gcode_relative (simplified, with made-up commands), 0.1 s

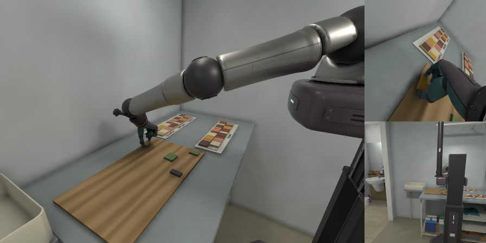R 707 -11 830, 0 0 -100, 17 -99 0, 26, tips 15 18 124, 15 74 125, 6 43 71, -10 40 63, -21 39 57. Base. Camera 211 548 1212, 44 -83 -35, -88 -48 2

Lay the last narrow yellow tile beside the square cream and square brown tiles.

G91 G1 X-8.9 Y-4.2 Z8.8 A-0.2 B-0.3 C3.1 S11.6
M100 (little) -0.1 1.0 -1.8
